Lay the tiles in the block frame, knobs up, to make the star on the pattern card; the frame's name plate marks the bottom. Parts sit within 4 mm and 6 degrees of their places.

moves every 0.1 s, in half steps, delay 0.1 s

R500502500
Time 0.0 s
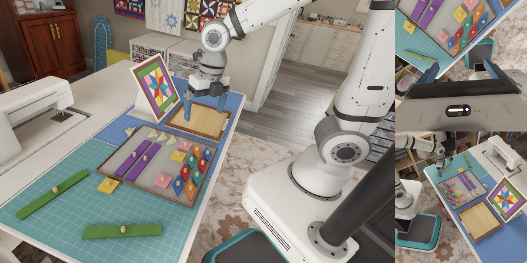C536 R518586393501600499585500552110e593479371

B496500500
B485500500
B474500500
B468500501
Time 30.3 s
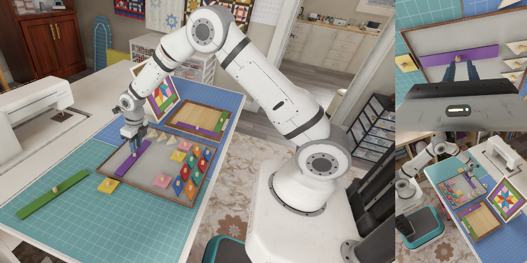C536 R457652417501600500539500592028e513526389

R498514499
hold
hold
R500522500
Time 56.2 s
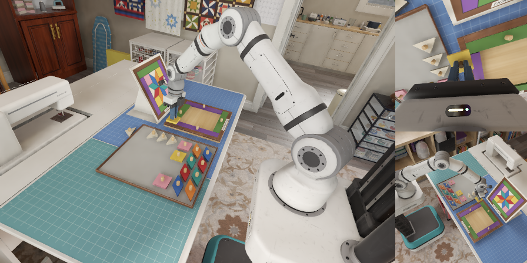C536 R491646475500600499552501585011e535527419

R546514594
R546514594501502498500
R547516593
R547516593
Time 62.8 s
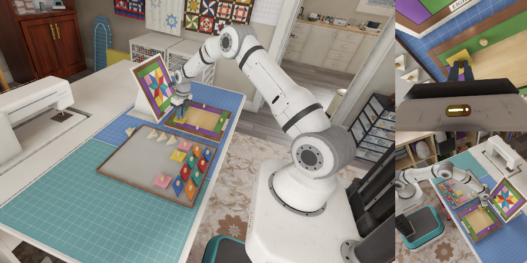C536 R498656489500600500565500576011e538539429

R500496500
R502494501
R503490500
R501490498
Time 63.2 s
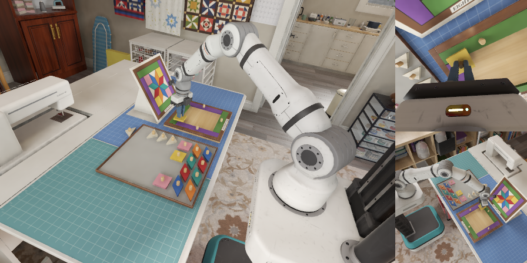C536 R498653489500600500565500576011e539537428

R502492504
R505496510
R515502529500502500500
R524506549
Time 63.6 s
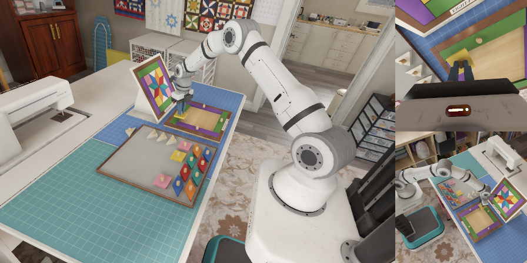C536 R498648490500600500565500576011e540535428

R535508567500504500500
R540510579500504500500
R544510584500504500500
R541514582500504500500
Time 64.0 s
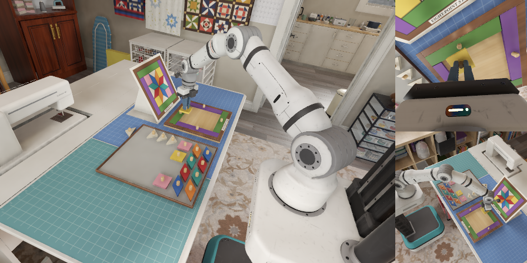C536 R505647503500600500566500575011e544542434

R535518569503504500500
R530522557503504500500
R523526543
R514532530500502500500
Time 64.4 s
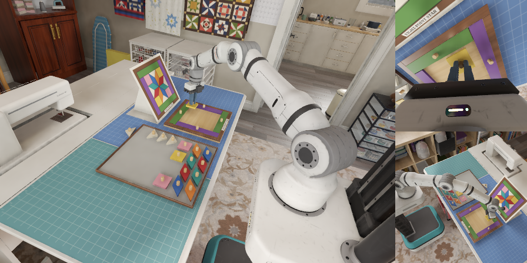C536 R513649519500600500569500573011e549554441

R507538516
R504538508
R502534501
R500526500
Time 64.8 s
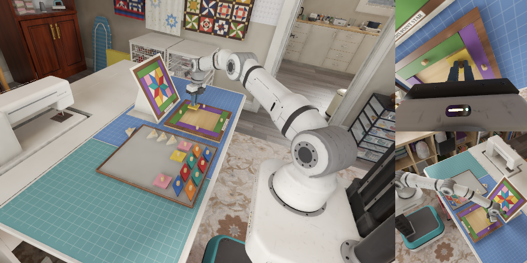C536 R515654523500600500569500572011e550563443

hold
hold
hold
hold
hold
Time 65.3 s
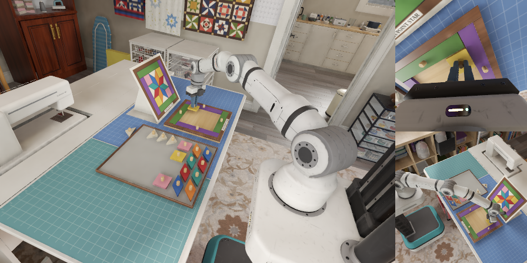C536 R515656523500600500569500572011e550564443

R501514498
R501518498
R500520500
R499522502
R498520506
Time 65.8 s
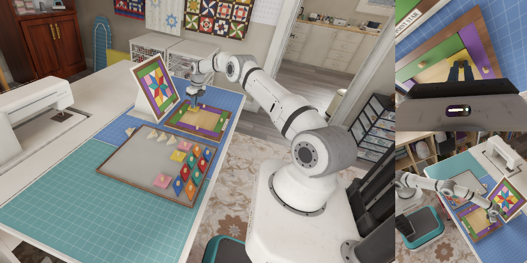C536 R515657523500600500569500572011e550565443

R499518504
R499516502
hold
R499514502
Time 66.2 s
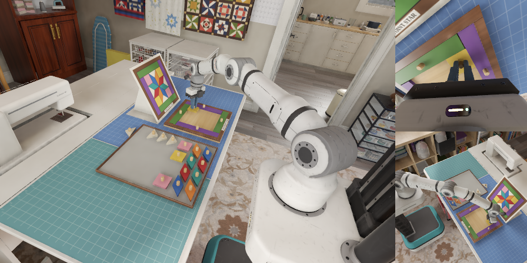C536 R515658523500600500569500572011e550568444

hold
hold
R500502500
hold
hold
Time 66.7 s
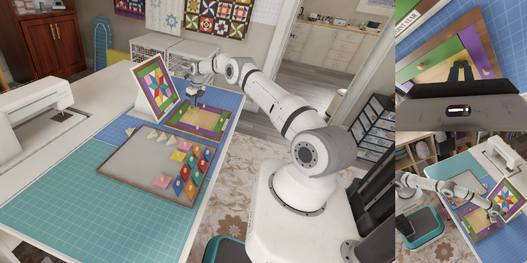C536 R515657523500600500569500572011e550567444

hold
hold
R500512500500500500516
hold
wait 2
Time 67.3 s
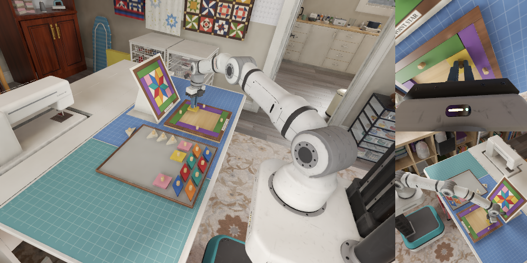C536 R515657523500600500569500572014e550567444

hold
hold
R500510500
R500502500
R500494500
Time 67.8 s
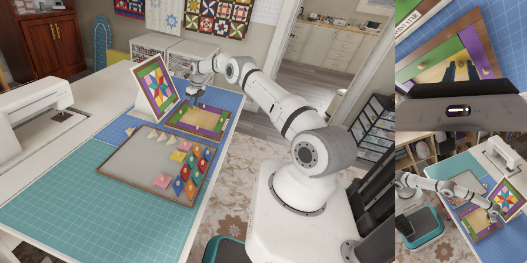C536 R515657523500600500569500572027e550567444

R498490496
R498490487
R494496466
R491500445
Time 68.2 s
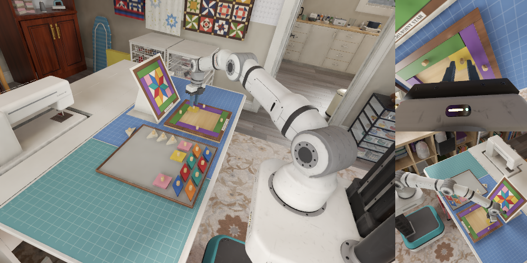C536 R514653522500600500569500572027e549562443

R485502425
R481504408
R480506399
R482508398
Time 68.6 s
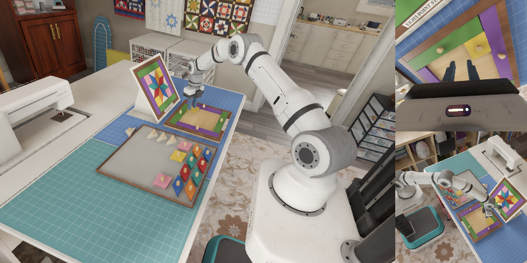C536 R511651507500600500569500572027e547544436

R483508396
R482510395
R480510397
R480510397
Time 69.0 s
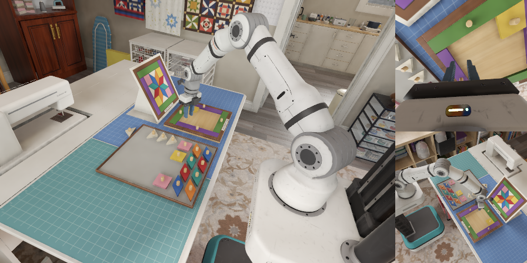C536 R507650484500600501569500572027e543529426

R480510397
R482510398
R482510398
R480512397
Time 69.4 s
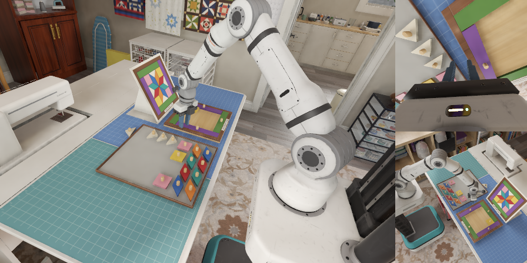C536 R503650462500600501569499572027e539519416

R480512397
R480512397
R480514397
R480514397
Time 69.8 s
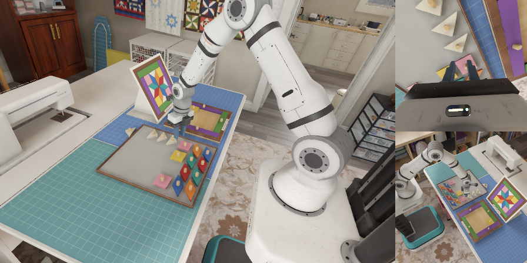C536 R499650440500600501569499572027e534513405

R482514398499500502500
R482514398
R482516395
R480516397
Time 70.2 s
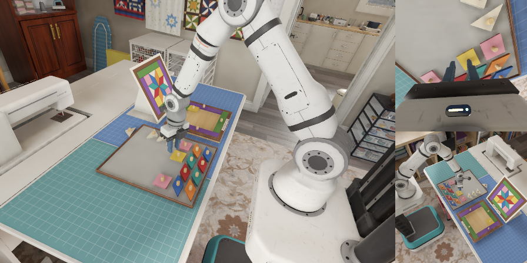C536 R495650417500600501569500572027e529509393

R480516399
R484518405
R486520420
R488518440
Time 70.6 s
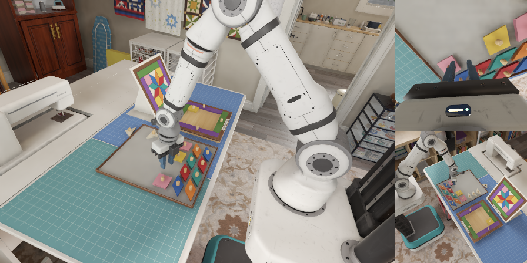C536 R491651396500600501569499572027e524508381

R493518462
R497518482
R500514494
hold
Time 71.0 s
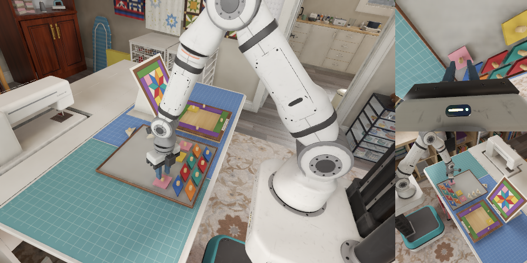C536 R489653387500600501569500572027e521508375

hold
R500512500
R500514500
R500524500
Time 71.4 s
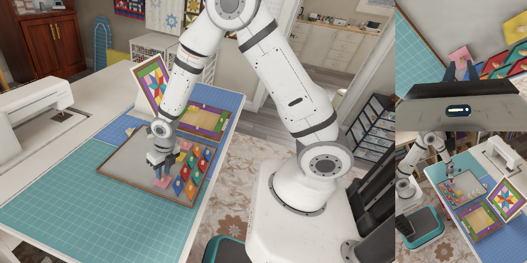C536 R489653386500600500569500572027e521508375

R500532503
R500536503
R502536501500500500472
R501530498
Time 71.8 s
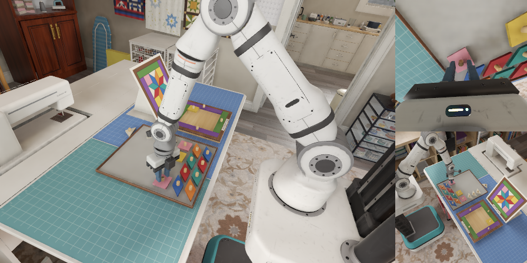C536 R489657387500600500569500572027e519511376

R500520500
R500514500
hold
hold
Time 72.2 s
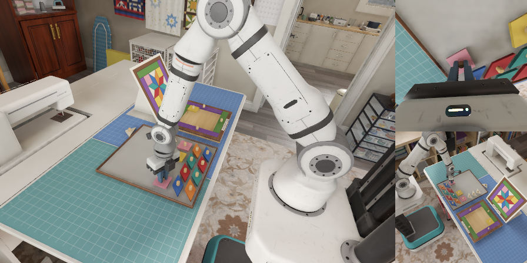C536 R489659387500600500569500572012e517513377

R500496500
R502478501
R502466504
R502466513
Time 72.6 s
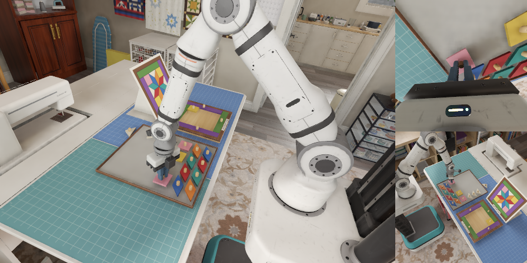C536 R489654387500600500569500572011e520510376

R504476532
R508488552
R510498574
R512502591
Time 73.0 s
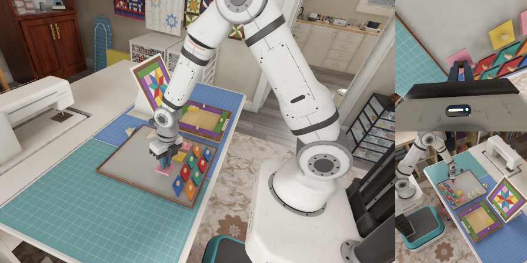C536 R490648395500600500569500572011e526505379

R515506600
R515506602
R515508602
R515510602
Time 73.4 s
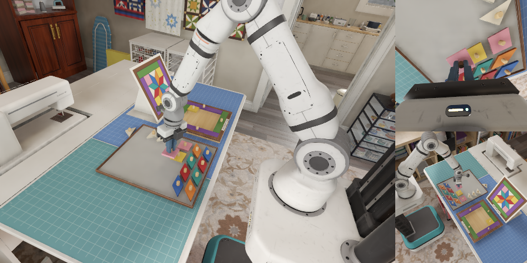C536 R493646417500600500569501572011e531507390

R515510602
R515510602
R514510604
R514512604
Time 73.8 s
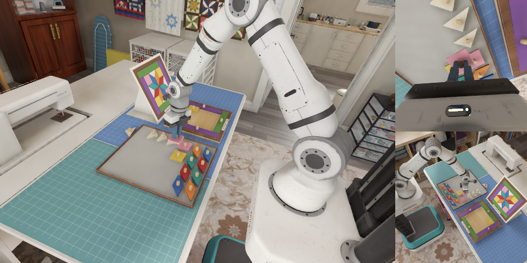C536 R497646439500600500569501572011e535510402

R515512602
R515514602
R514514601
R514516601
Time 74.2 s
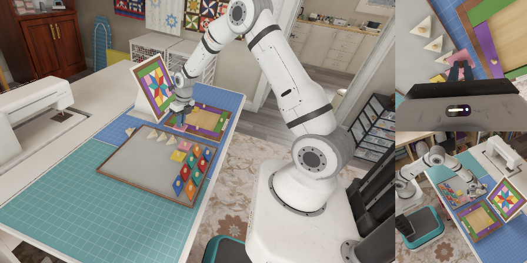C536 R500646461500600499569501572011e538517413

R515516597
R514516588
R512518576
R509522563
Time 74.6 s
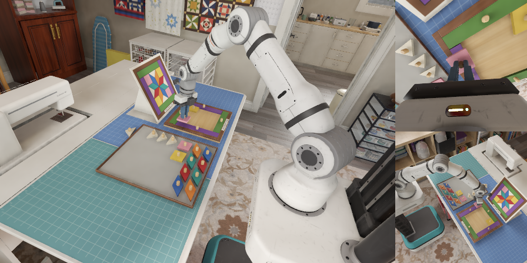C536 R503647482500600499569501572011e541526423

R505528546
R504532532
R503536515
R502538507
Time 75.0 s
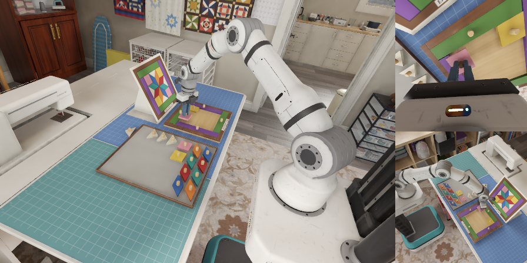C536 R504651491500600500569500572011e542534429

R500532503
R499524502
R500518500
hold
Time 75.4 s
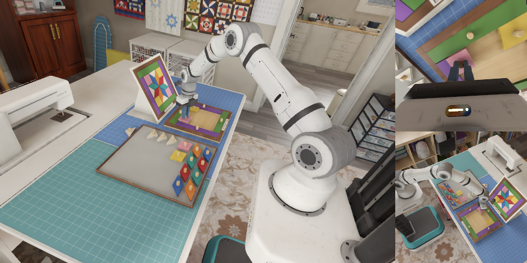C536 R504655491500600500569500572011e542537430

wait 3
R501514498
R501516498
R501520498
R498520499
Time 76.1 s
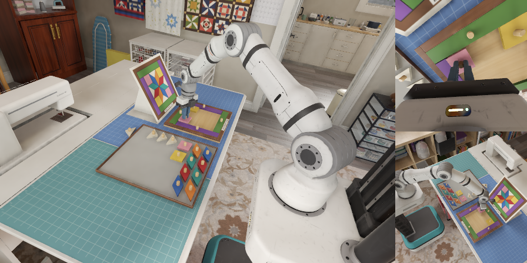C536 R504656491500600500569500572011e542538431

R496520499
R494518498
R497518497
R498516499
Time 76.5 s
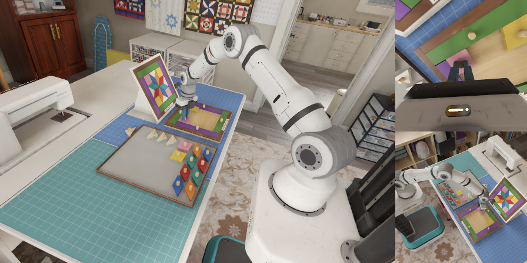C536 R504658491500600500569500572011e541539431

hold
hold
R498514499500500500516
hold
hold
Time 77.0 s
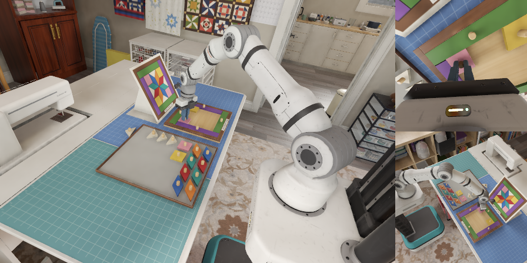C536 R504658491500600500569500572012e541539431

hold
hold
hold
R500504500
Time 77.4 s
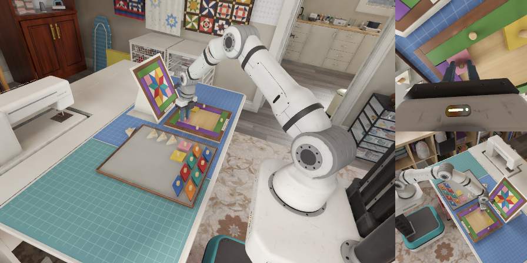C536 R503658491500600500569500572027e541539431

R500490500
R501484498
R501486493
R500494479
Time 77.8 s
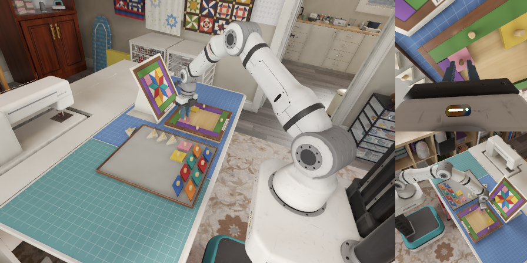C536 R504654490500600500569500572027e541537430

R498498459
R498502438
R498504419
R498506407
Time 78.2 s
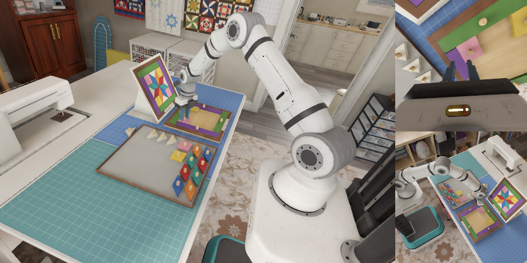C536 R503651480500600500569500572027e541530425

R496508400
R496510400
R496512400
R496512400
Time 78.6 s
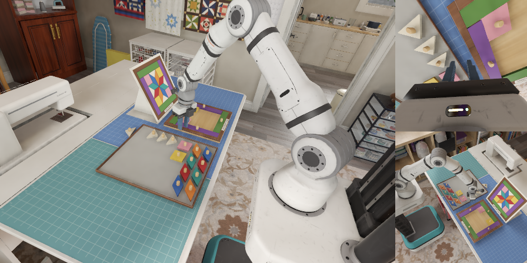C536 R502651459500600501569500572027e539520416

R496512400
R498514401
R499518402
R499518412
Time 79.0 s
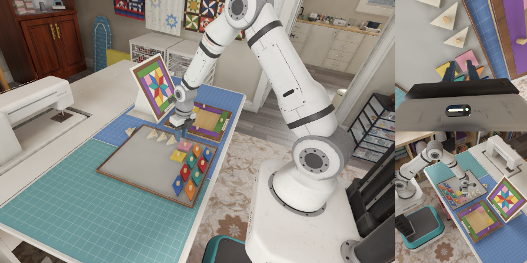C536 R502651437500600501569500572027e536513406

R497518429
R497520451
R499520473
R499516489
